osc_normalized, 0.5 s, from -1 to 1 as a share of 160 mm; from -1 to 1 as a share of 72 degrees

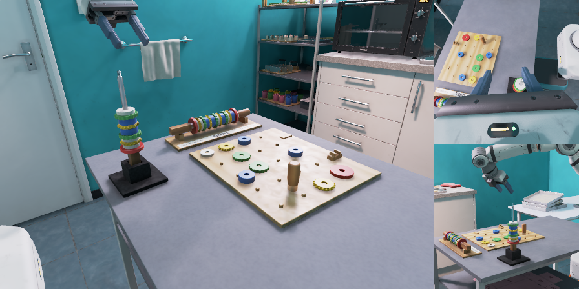R 456 332 347, 15 -68 -72, -98 -21 0, 61. Base. Camera 227 -328 389, 51 75 -42, 81 -58 -4

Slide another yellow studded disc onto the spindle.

[0.539, -0.467, -0.185, -0.003, 0.005, -0.085, -0.11, 0.000, 0.000, 0.000]
